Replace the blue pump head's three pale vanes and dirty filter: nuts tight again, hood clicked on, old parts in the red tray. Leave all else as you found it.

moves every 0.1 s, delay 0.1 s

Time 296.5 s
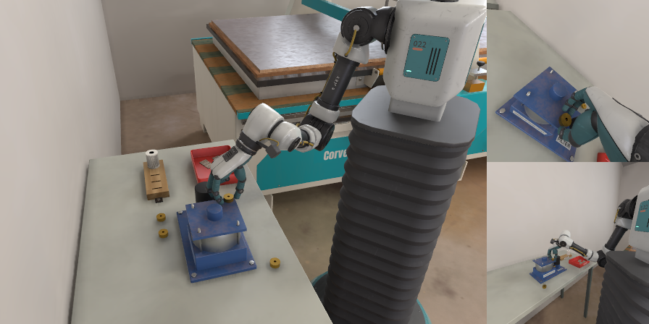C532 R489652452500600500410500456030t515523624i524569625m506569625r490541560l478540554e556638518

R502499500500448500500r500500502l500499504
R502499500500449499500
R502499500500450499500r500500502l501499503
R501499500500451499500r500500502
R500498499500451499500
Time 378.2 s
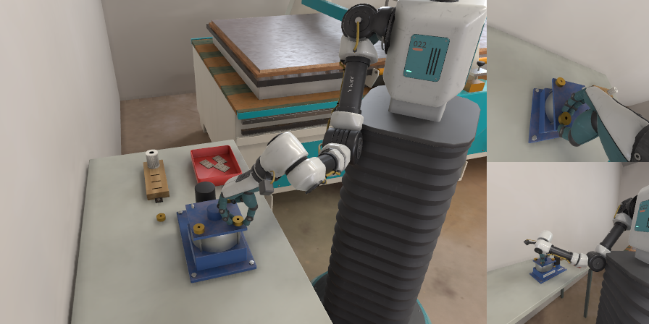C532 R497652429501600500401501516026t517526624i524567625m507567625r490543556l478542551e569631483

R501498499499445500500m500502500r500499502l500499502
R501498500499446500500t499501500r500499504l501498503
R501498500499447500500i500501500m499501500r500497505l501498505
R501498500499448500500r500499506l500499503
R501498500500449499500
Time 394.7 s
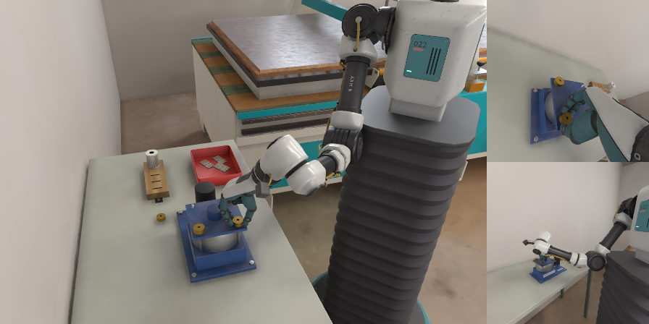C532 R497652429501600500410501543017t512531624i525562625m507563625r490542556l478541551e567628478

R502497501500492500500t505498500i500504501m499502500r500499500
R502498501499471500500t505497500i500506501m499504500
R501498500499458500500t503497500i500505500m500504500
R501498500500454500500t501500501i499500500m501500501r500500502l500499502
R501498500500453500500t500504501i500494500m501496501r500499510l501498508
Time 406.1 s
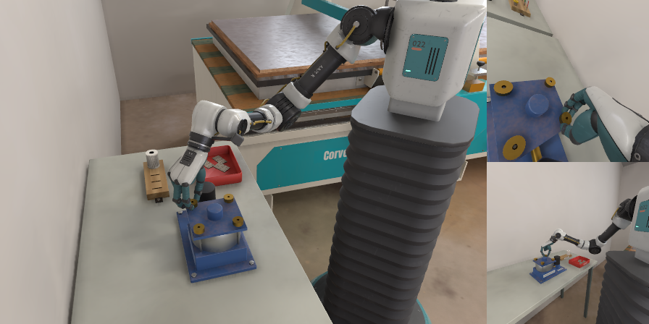C532 R467651446501600500435500424016t513531623i524563624m505563625r490543555l478542551e532625523

R501499500500555500500t506530487i497485495m501485493
R501499500501555500500
R501499500501555500500
R501499500501556500500
R501499500501556500500
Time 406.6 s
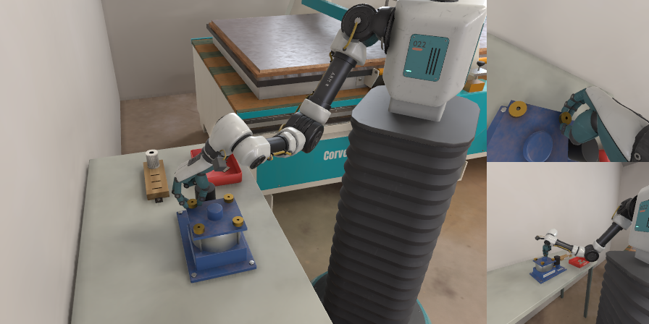C532 R467651446501600499401501515017t514531623i524563625m507564625r490543555l478542551e544629497

R501499500501555500500
R501499500501549500500t504522492i498489496m499489496
R501498501501529500500t501507498i499497499m500497499
R502498501500504500500t500499500i500501500m500501500
R502499501500476500500t500497500i500504500m501503500
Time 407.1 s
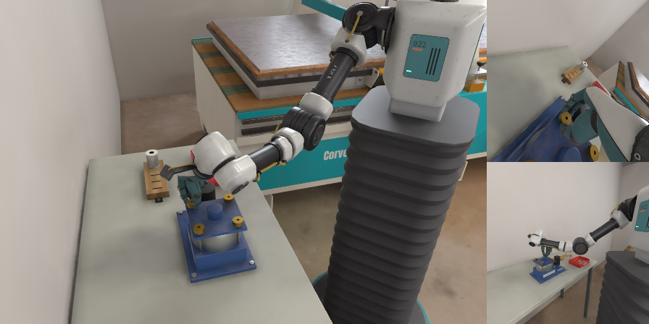C532 R467651445500600500447500585018t513531624i524563625m507564625r490543555l478542551e539614478

R501499501500455500500t500496500i500504500m500504500
R502498501500446500500
R501497501500445501500i500501500m500501500
R501498501499445501500t501498500r500499504l501498502
R501498500499443500500l500499502
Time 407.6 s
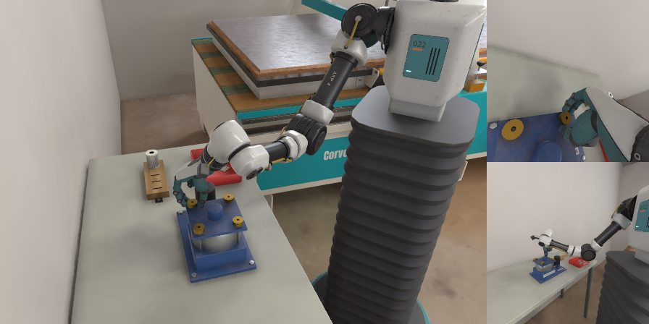C532 R467651445501600500404500527027t513526624i524568625m507568625r490543555l478542551e544627494

R501497500500443500500i499501500m499500500r500498507l500499504
R501497500499445500500t501500501r500499504l501499503
R502498500499445500500t501500501i500501501r500500504l502498504
R502498500499447500500m500501500r500500502l501499503
R501498500499450500500r500500502l501499503
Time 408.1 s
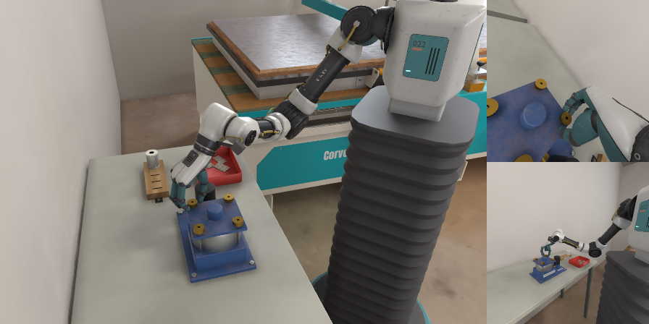C532 R467651446500600501429501430029t515525624i524569625m506568625r490541563l479539556e534627521

R501497500499453499500r500500502l500500502
R501497499499454499500
R500497499500454499500l500500501
R500497500500454500500t500506500i500494500m500495500r500499501
R501498500499455500500
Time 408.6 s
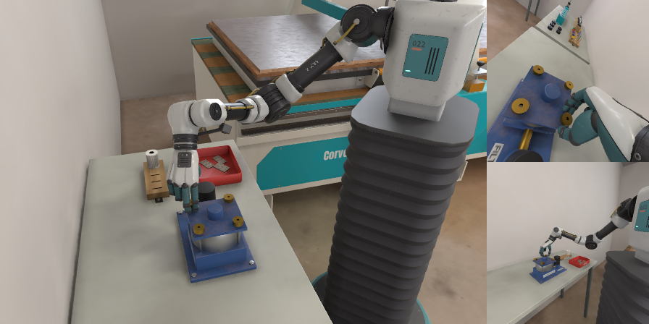C532 R467651446500600501510501401029t515525625i524569626m506569625r490541566l479539559e521615521

R501498500499456500500t500505500i500493500m500495500
R502497500500468500500t500500499i500498499m500495500
R503497500500485500500t500508498i499494498m500497499r500500499
R501498501500508500500t501523492i498490496m500493496r500500497l500501498
R501498502501529501500t503534486i497485495m499488494l501500497
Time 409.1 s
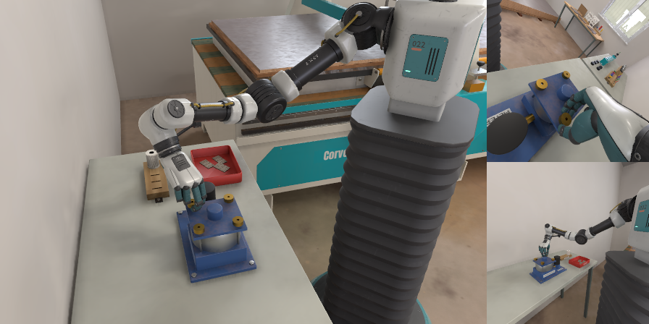C532 R467651445500600500567500426020t516527625i524563625m506563625r490540566l479539559e516605502

R502497501501540501500t503532487i497486495r500500497l501501497
R502497500500544500500t503528489m500488495r500500497l501501497
R502497499499546500500t504530487i497484494m500487494r500500497
R502497499499546501500t505532486m500486493r500500497l500500498
R502497500499546500500r500501497l500500498
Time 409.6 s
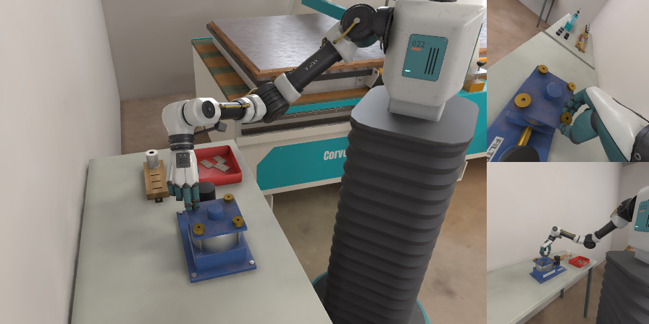C532 R467651446500600501504501400017t514531624i524562625m506563625r490540561l479540555e521616523

R501497499500547500500m500486494l500500498
R501497499500550500500r500501497l500501498
R501497500500552500500
R501498500501555500500
R501497500501556500500i497483494r500501499l500501499
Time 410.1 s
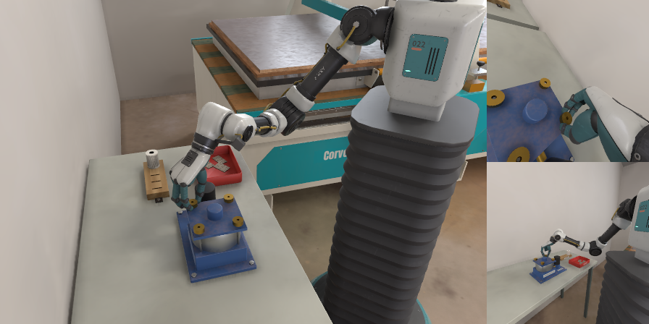C532 R467651446501600499424500435017t514531624i524562625m505563625r490541557l478541552e535628520

R501497500501556500500
R501498500502557500500
R501498500502557500500r500501499
R501497501501556500500
R501497501501555499500
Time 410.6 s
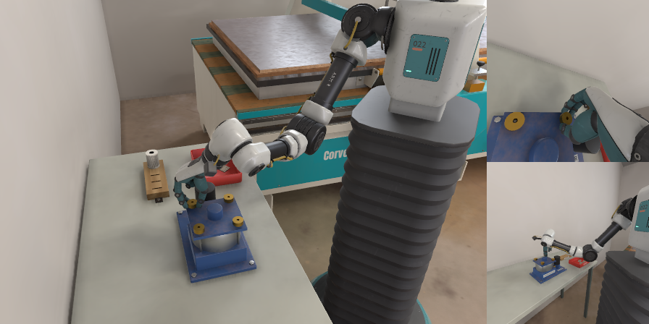C532 R467651445500600499406500534017t514531624i524562625m505563625r490542556l478542551e544627492

R502497501501550499500t503523492i498488496m500490496
R502497501500530500500t501507498i499497499m500497499
R502497501500503500500t500499500i500501500m500501500
R502497501500476500500t500497500i500504500m500503500
R502498501500456500500t500495500i500506500m500505500r500500501
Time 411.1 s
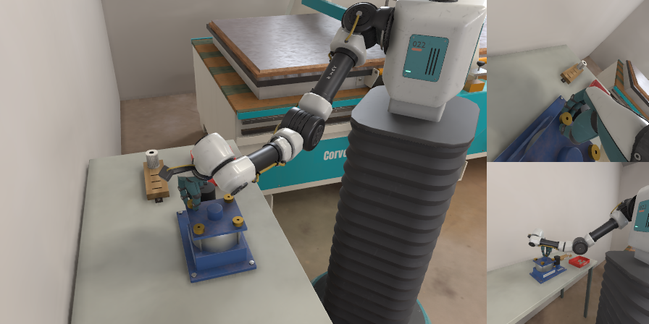C532 R467651445500600500445500584020t514529624i524563626m505564625r490543556l478542551e540615478

R502498501500446500500t500495500m501506500r500499502l500499501
R501498501500444500500m501502500r500498506l501498505
R501499500499444500500t501499500r500499504l500499504
R501499500499445500500l501499506
R502498500499444500500t500501500r500500502
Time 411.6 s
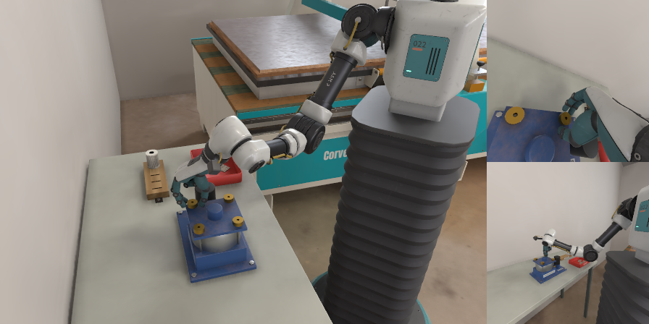C532 R467651446501600500400500506030t515524624i524569626m506569625r490541561l478540555e544629500

R502498500499444500500t500501500l501499503
R502498499499446500500r500500502
R502498499499447500500r500500502l500500501
R501498500499449499500l500500501
R501498500500452499500r500500502
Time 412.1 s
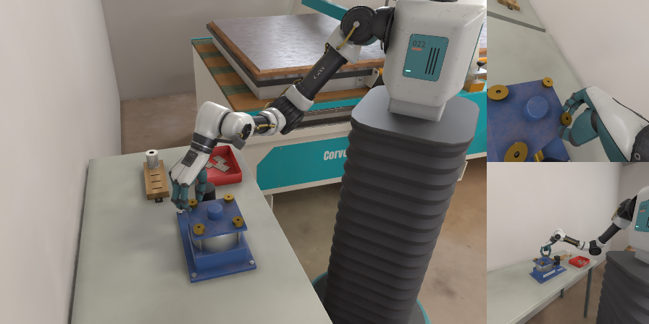C532 R467651445499600501444500417029t515525624i524569626m506569625r490541564l479539559e530624524

R500498500499453499500
R500498500499454499500
R500498500500455500500t500504500i500494500m500496500
R501498499500457500500
R502497499500458500500t500504500i500494500m500496500
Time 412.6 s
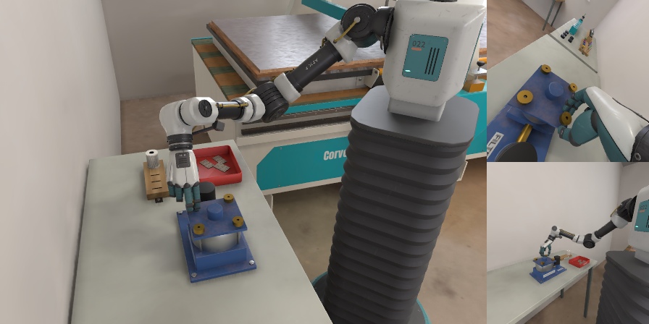C532 R467652446499600501535501406025t515527624i524566626m506567625r490541565l479539560e518611512

R503497500500467499500t500504500i500499499m500496500
R503497500500484499500t500499500i500498499m500501500
R502497501500496500500t500512497i499493498m500496498r500500499l500500499
Rt501525491i498487496m500490495r500500497l500500497
Rt503534486i497484494m499485493l501500497
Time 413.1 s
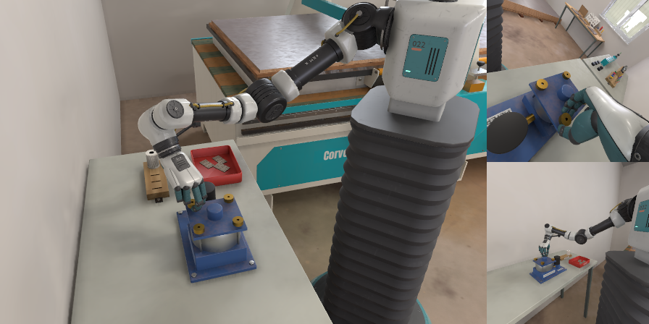C532 R467651445501600500567500426020t516528625i524562625m506564625r490541565l479539560e516605502

R501498500500510501500t502524491i498488496m499490496r500500497
R501498500500526501500t501521493i498489497r500500497l501501497
R501498500500538501500t502526490i498487495m500488495
R501498500500543500500t502529488i497485495m500487495r499500497l500500498
R501498500499545500500t503531487i497485494m500486494r499500497l500500498
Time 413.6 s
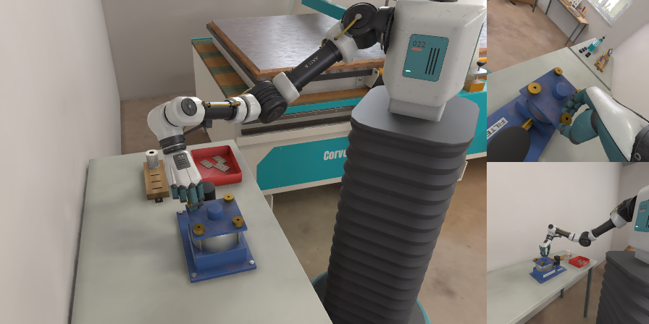C532 R467651446500600501531501405017t516530624i524561625m506563624r491541560l479540555e519613518

R501498500499546500500t502524491i498488496m499489496l500500498
R501498500500546500500t501521492i498489496m499491496r500501498l500501498
R502498500500546500500t501524491i498487495m499489495
R501499500500549500500t502527489i498486495m500487494l500501499
R501498500501553500500t503530487i498484494m500486493r500501499l500501499
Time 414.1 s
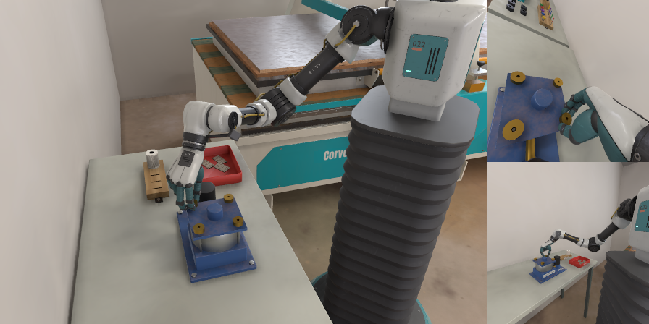C532 R467651445500600500457500410017t516530624i523561625m505563625r490541557l478541552e527622526

R501498500501555500500i497485494m500486494
R501498500501555500500r500501499
R501498501501556500500r500501499
R501498501501556500500
R501498501501556500500t503527489m499486494
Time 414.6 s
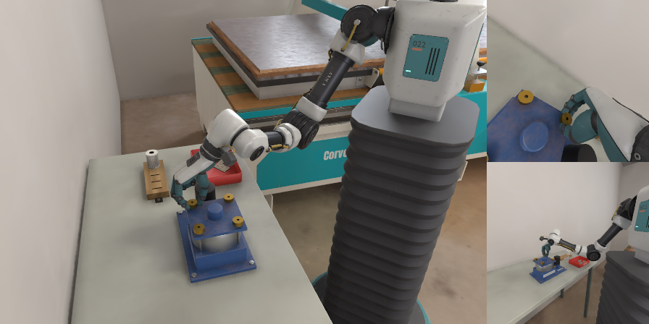C532 R467651445501600499401500489017t515531624i523561625m506564624r490542556l478542551e543630505

R502498501501556500500t503524491i498487495m499488495
R502498501501556500500t502521493i498489496m499490496
R502498501501553499500t501518494i499490497m500491497
R503498501501534500500t500507498i499496499m500497499
R503498501501509500500t500499500i500501500m500501500
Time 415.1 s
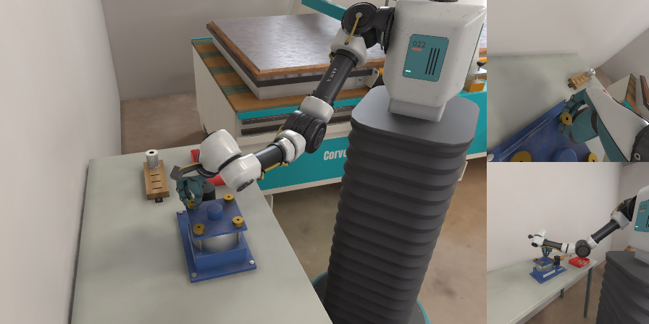C532 R467651445500600499439500580017t516530624i524561625m506564625r490543556l478542551e541617480

R503498501500481500500t500497500i499503500m500503500
R502498501499458499500t500496500i500504500m500504500
R502498501499447500500
R501498501500445500500m500501500
R501499500500444500500m500499500
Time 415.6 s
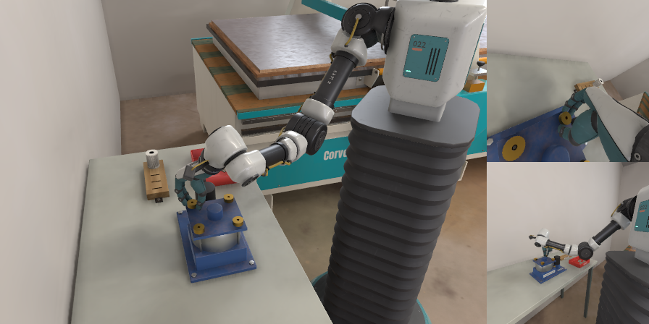C532 R467651445500600500413501549026t516526624i524567625m506568625r490543556l478542551e544625488

R500498500499444501500
R501498500499444501500t500499500i500501500m501500500r500499502l500499501
R502498500500445500500m500501500r500498506l500499503
R502498500500445500500t499499500i500502500r500499504
R501498500499446499500t499500500r500498504l501499506
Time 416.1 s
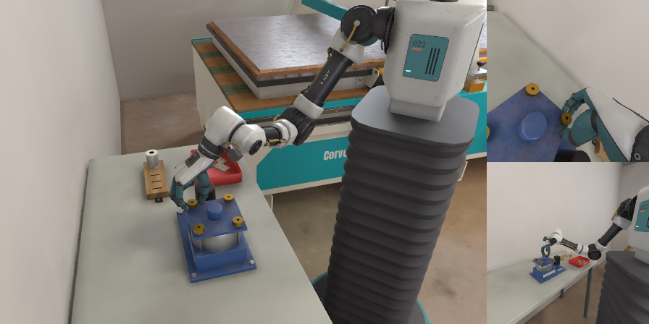C532 R467652446500600501414500450028t516525624i524568625m506568625r490541558l478541552e538629515

R501498500499449499500r500499505l501500503
R500497500499452499500l500500503
R500497500499454499500r500501503l500500502
R500497500499454499500r500500502
R500498500500454500500t500504500i500495500m500496500l501499502
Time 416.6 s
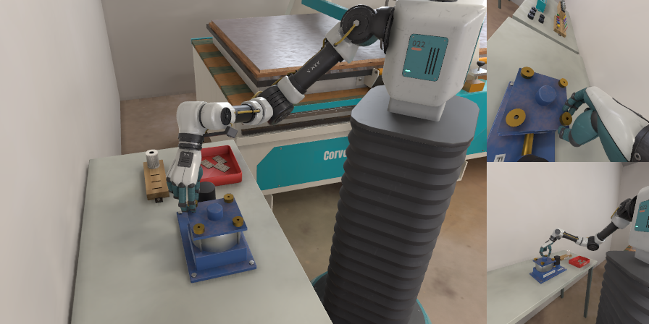C532 R467652446500600501498501400029t515525624i524569625m506568625r490540565l478540558e521615522

R501498500500456500500
R502498500500457500500t500504500i500495500m500496500
R502497500499465500500t500503500i500499500m500501500
R502497500499480500500i499498499m500499499
R502497500500500500500t501516495i499492497m500493497r500501498l500500498
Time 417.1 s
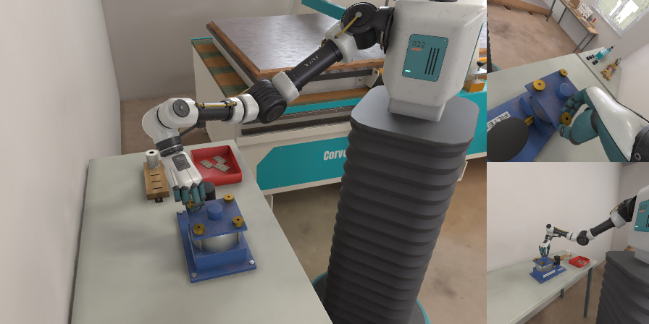C532 R467652445500600500563500422022t516528624i524564626m506565625r490540566l479539560e516606504

R501498501501522501500t502528489i498486495m500487495r500500497
R501498501501536501500t503532486i498485495m500486494l501500497
R502498501500542500500i497485495m499486494r500500497
R502498500499545500500m499485494r500500497l501500497
R502498499499547500500t502530488r500500497
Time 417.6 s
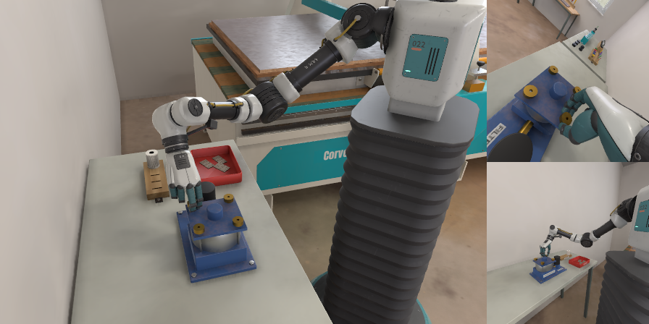C532 R467652446500600501528501404017t516531624i524562625m506563624r491540563l479539557e519613517

R501498499500547500500r500500497l500500498
R501498499500547500500r499500497l500500498
R501498500500549500500
R501498500501551500500t503530487r500501498l500501498
R501498500501554500500
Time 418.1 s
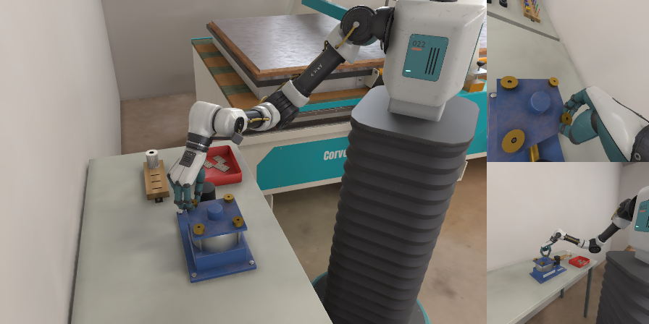C532 R467651445500600499443500418017t516531624i523562625m506563624r490540559l479539553e530624525

R501498500501555500500
R501498501501556500500r499501499l500501499
R501498501501557500500
R501498501501556500500
R502498501501555500500r500502499l500501499
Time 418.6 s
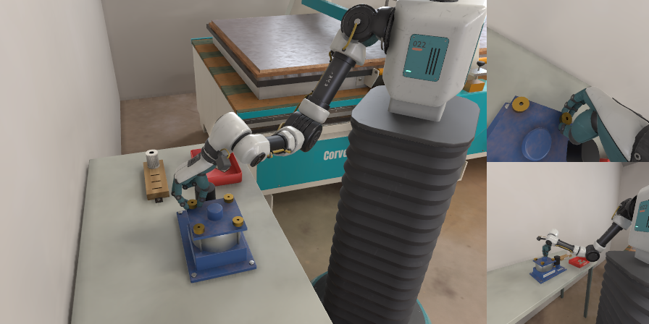C532 R467652445500600499400500506017t516531624i523562625m506563624r490541557l478541551e544630500

R502498501501556500500
R502498501501555499500t502527489i498486495m500486494
R502498501501538499500t501513496i499494498m500494497r500499500
R502498501500515500500t500499500i500501500m500501500l500499501
R503498501499486500500t500498500i500503500m499503500
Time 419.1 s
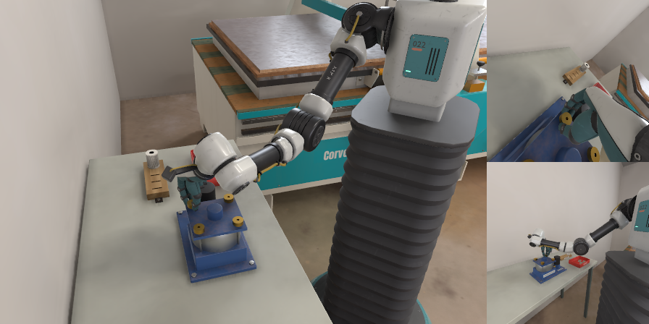C532 R467652445500600500446500584017t516530624i523562625m506563624r490542556l478542551e540615478

R502498501500462500500t500496500i500504500m500504500
R502498501500449500500i500503500
R501498501500445500500m500501500
R501498500500444501500
R501498500499444501500t500498500r500500502l501500501
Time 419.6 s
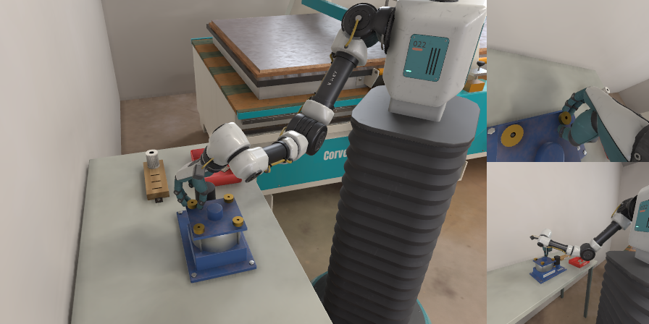C532 R467651446501600500403500524027t516526624i524567625m506567624r490541556l478541551e544629497

R501498500499444500500t499499500i500501500m500501500r500500504l500500503
R501498500500445500500m500501501r500499503l500499503
R501498500500444500500r500499506l501498505
R501498500499446499500l501499504
R501498500499448499500r500500504l501499504
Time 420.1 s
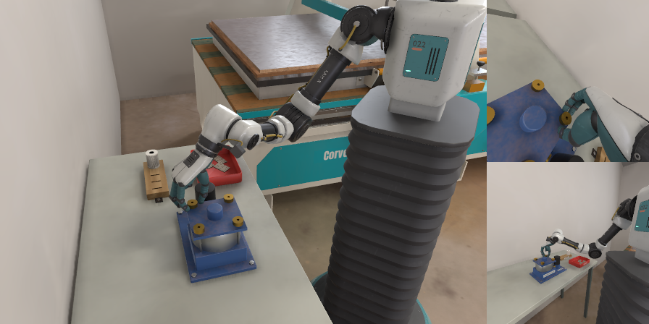C532 R467652446499600501423500436029t516525624i524568625m506568625r490540561l478540555e535628519

R501498500499452499500r500500502
R501497499499454499500r500500502
R501497500499454499500
R500498500500454499500t500503500i500497500m501496500
R500498500500455500500t500504500i500496500m501495500
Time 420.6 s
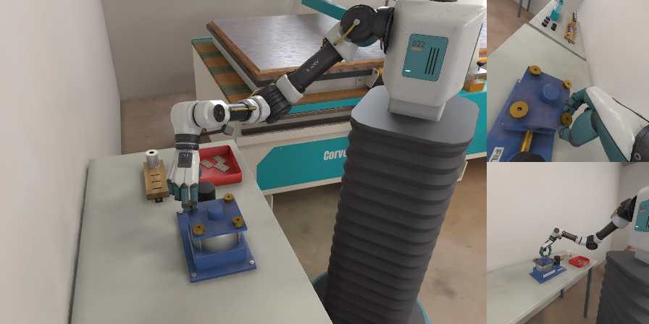C532 R467652446500600501512501401029t515525624i524568625m506568625r490540566l479539559e520614519

R501498499499457500500i500496500m500495500
R502497500499462500500t499503500i500495500m500500499
R502497500500477500500t499499500i500498500m500499499
Rt500513497i499495499m500493498r500500499l500501499
Rt502526491i498490496m499487495r500500497l500500498
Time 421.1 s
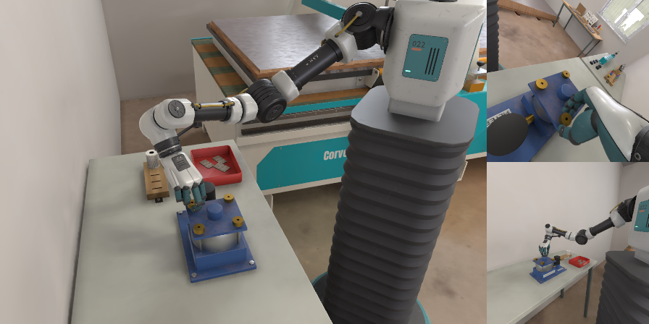C532 R467652445500600500566499425022t516526624i524563626m506564625r490540566l479539559e516605502

Rt503534486i498486494m499485493l501500497
R502498501500504500500t502527490i499489496m499488495r500500497l501501497
R502498500500519501500t501521493i499491497m500490496r500500497
R501498500500533501500t500522492r500500497l500500498
R502497501500540500500t500524491i498490497m499489495r500500497l500500498
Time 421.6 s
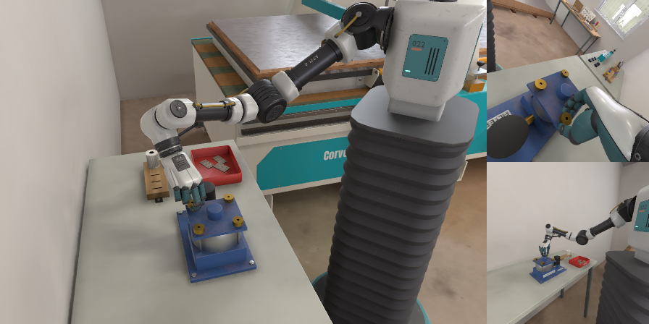C532 R467652445500600500557500418018t517529624i524562625m506562625r490540562l479540555e517608506

R502498501500544500500t501525491m499488495l500500498
R502498500500546500500m499487494r500501497l500501498
R501498500499546500500t503527490i498489496m500486494l500501498
R501498500499547500500t503529488i498488495m499485493
R501498500500548500500t504530487i498487495m499484493r499501499l500501499
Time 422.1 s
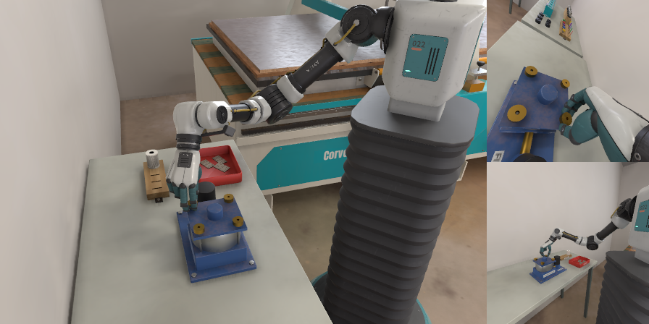C532 R467652446500600500480500402018t515530624i524562625m506563625r490541558l479541552e524619526

R501498500501551500500l500501499
R501498500501554500500r500501499
R501498500500555500500t503529488r500501499
R501498500501556500500
R501498501501557500500
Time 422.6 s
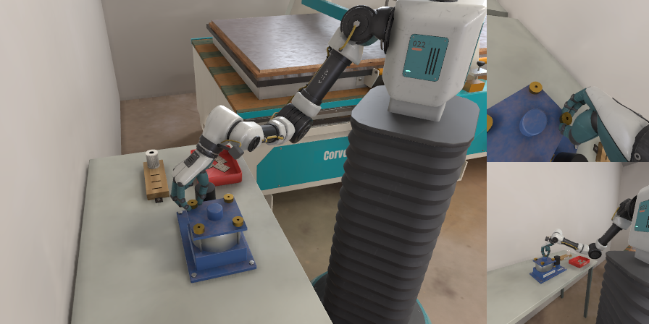C532 R467652445500600499405500470017t515530624i524562625m506563625r490542556l478542551e542630507

R501498501501556500500
R501498501501556500500
R501498501501556499500
R502498501501556499500
R502497501501543500500t501516495i499493498m500492497
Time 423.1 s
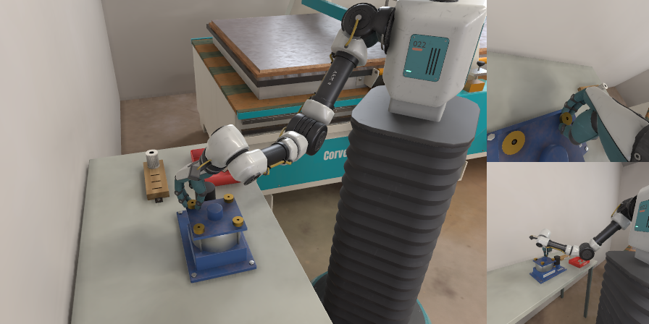C532 R467652445500600499420501559017t515530624i524562625m506563625r490542556l478542551e543623486

Rt499500500i500499500m500499500
R503497501500492500500t500498500i500502500m500502500
R503498501499467500500t500497500i500504500m500504500
R502498501499451500500t500497500i500504500m500504500
R501498501500445500500
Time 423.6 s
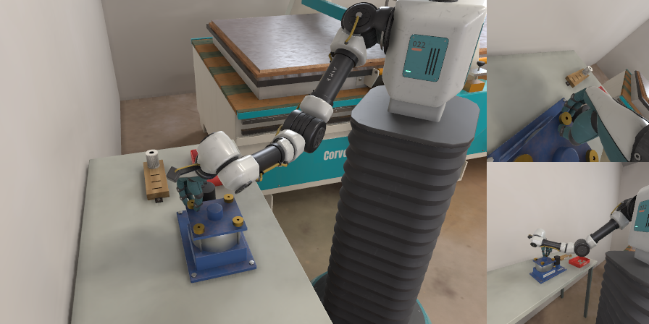C532 R467652445500600500430500571023t516527624i524565625m506565625r490542556l478542551e542620482

R501498500500445501500
R501499500500445501500t500499500r500498502l500499501
R501499500500444500500r500498506l501498505
R501498500499444500500i500501500l500499504
R501498500499444500500m501501500l501498504
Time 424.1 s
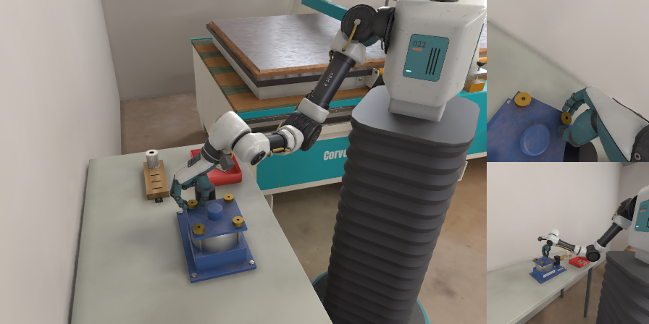C532 R467652446500600501403500477028t515525624i524568625m506568625r490541559l478541553e542630507

R502498500500446499500r500500502l501498503
R501498500500448499500r500500502l501499503
R501498500499451499500r500500502
R500497500499453499500r500500502
R500498500499453499500r500500502l500500501
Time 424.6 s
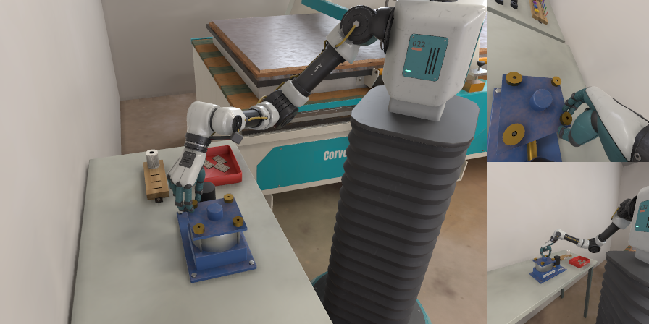C532 R467652446500600501466501406029t515525624i524569625m507569625r490540564l479539558e526621526

R500498500499454499500i500499500m500499500r500500502l500500501
R500498500500455500500t500504500i500496500m500495500
R501497499500457500500i500496500
R502497499500460500500t500504500i500495500m500495500
R503497500500474500500t500499500i500495500m500495500
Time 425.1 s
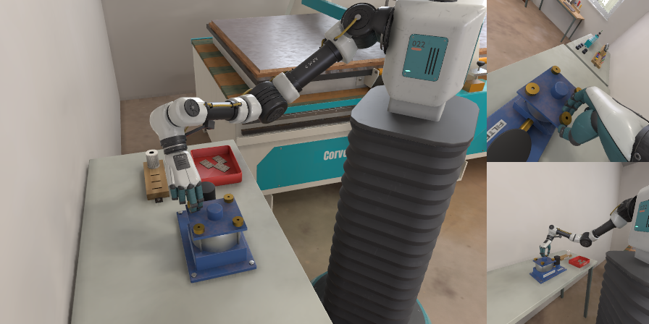C532 R467652446500600500548500412023t515527624i524565625m507565625r490540566l479539559e517610510

R503497501500492500500t500504499i499498499m500498499
R501498502500514500500t501518495i498494498m499493497r500500498l500501498
R501499502500532501500t502530489i498489496m499489494r500500497l501500497
R502498501500541501500r500500497l501501497
R502498500500544500500t503529489i498486495m499487494r500500497l501501497
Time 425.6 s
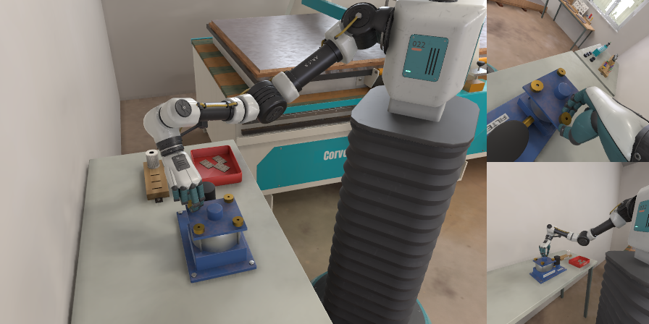C532 R467652446500600500541501409018t515529624i523563625m506562625r490540564l479539557e519612515

R502498500500545500500t505530488i498485495m499485493r500500497
R502498500499547500500r500500497l500500498
R502498499499547500500r500500497l500500498
R502498499500548500500i497485494l500500498
R502498499501550501500r500501497l500501498
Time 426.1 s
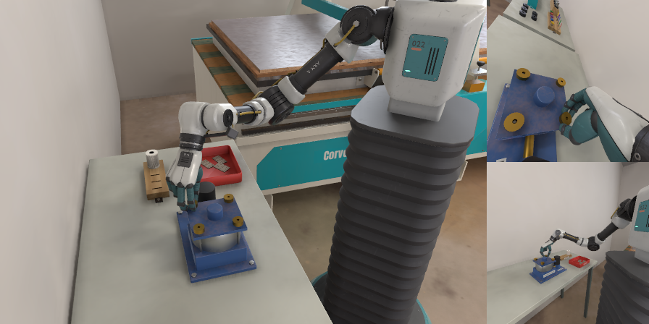C532 R467652446501600500466500406017t514530624i524563625m505562625r490540560l479540554e526620527

R502498499501553501500
R501498500501555501500
R501498500501556500500r500501499l500501499
R501498500501557500500
R502498500501557500500
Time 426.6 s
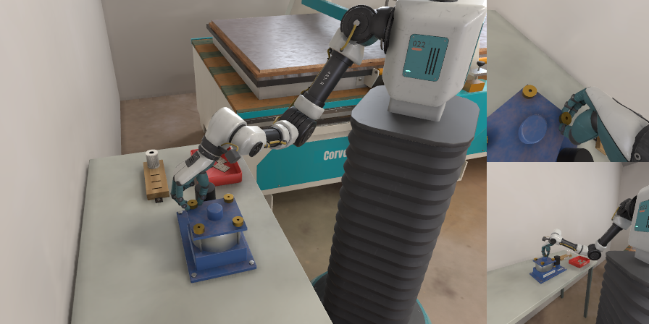C532 R467652446501600499403501475017t515530624i523563625m505562625r490541557l478541551e541630508

R502498500501556500500r499501499
R501498499502557500500
R501498499502556500500
R502497500501547500500t502519494i499491497m501492497
R502497500501524500500t501503500i500499500m500499500
